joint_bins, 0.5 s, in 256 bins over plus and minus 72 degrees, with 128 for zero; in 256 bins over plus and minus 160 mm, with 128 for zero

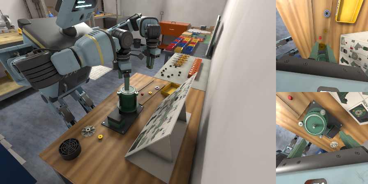R joints 134 18 -86 89 -75 99 -156, 497 -42 229, 0 1 -100, 75 -66 -1, 106. L joints 151 40 -113 96 -65 87 118, 524 223 218, 0 -2 -100, 93 -38 1, 22. Torso joints 381. Base. Camera 821 -518 579, -37 73 -58, 88 47 4

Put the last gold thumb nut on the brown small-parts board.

121 120 125 124 121 123 112 246 111 140 117 139 109 108 106 37 128 128 128 128
